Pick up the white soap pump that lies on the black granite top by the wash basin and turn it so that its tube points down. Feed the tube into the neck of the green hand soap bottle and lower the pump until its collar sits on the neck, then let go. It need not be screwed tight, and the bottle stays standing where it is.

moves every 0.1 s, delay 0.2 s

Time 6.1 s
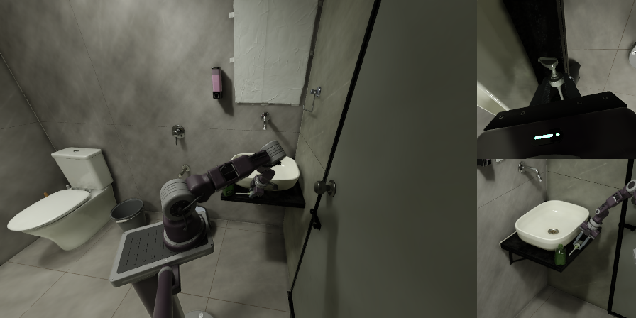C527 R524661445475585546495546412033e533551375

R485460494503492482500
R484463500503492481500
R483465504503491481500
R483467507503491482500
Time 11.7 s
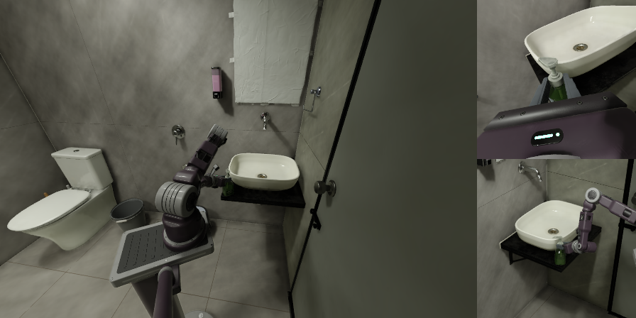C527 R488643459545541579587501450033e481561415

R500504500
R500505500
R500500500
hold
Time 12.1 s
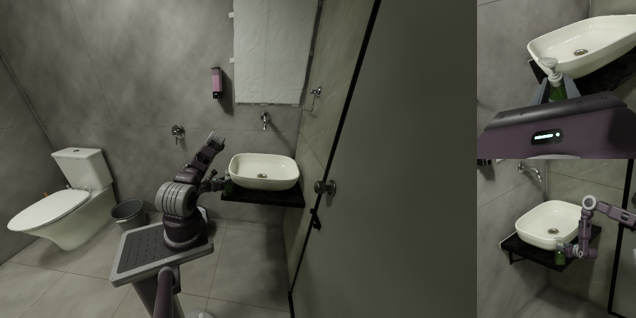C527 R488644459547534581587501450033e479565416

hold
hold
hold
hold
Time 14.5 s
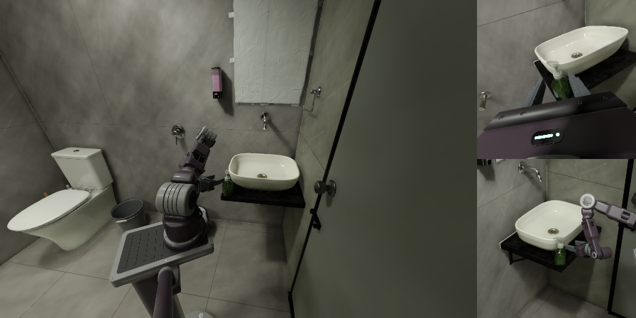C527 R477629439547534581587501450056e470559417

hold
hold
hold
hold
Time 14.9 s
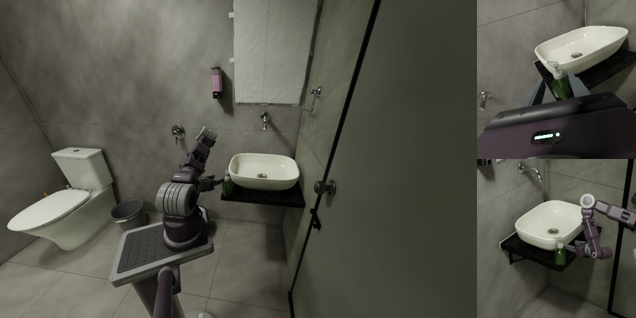C527 R477629439547534581587501450056e470559417

hold
hold
hold
hold
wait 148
done
